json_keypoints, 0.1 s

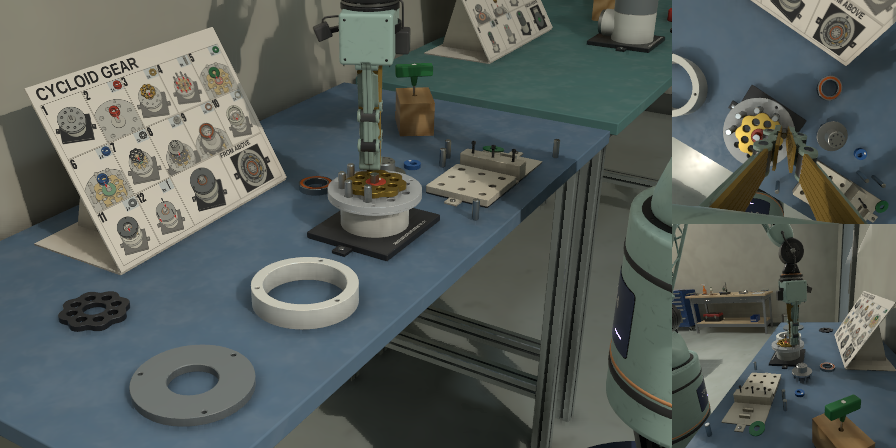R 553 -57 111, 0 0 -100, 3 -100 0, 10. Base. Camera 363 1304 653, 16 -88 -44, -99 -17 -2
{"arm": {"points": [553.2, -57.0, 231.4, 552.3, -41.6, 111.4, 553.1, -72.0, 111.4]}, "base": [0.0, 0.0, 0.000]}

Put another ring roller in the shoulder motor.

{"arm": {"points": [552.8, -56.9, 226.4, 552.5, -46.8, 106.4, 553.0, -66.8, 106.4]}, "base": [0.0, -0.1, 0.000]}
